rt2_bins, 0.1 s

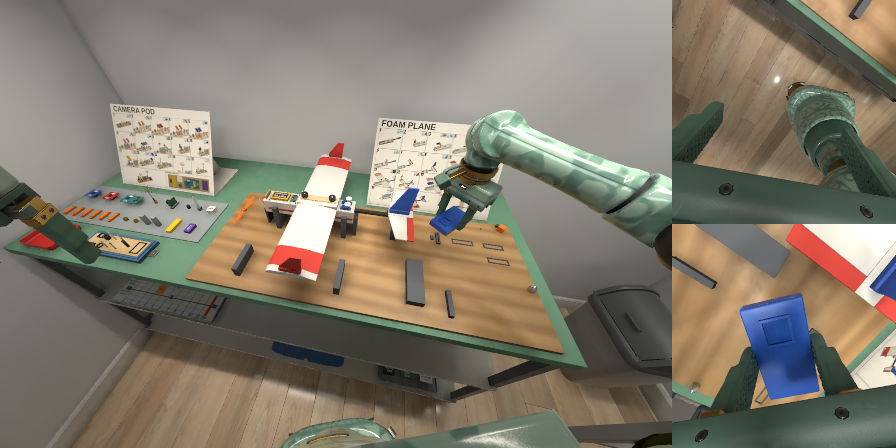R 504 -350 170, 0 0 -100, 89 45 0, 49. L 365 341 330, 0 0 -100, 0 -100 0, 110. Base. Head -8 46. Camera 151 -11 562, 69 -10 -72, -14 -99 0

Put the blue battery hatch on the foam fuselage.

0 135 142 142 128 127 115 165 128 128 128 128 128 128 0 128 128 128 128 128
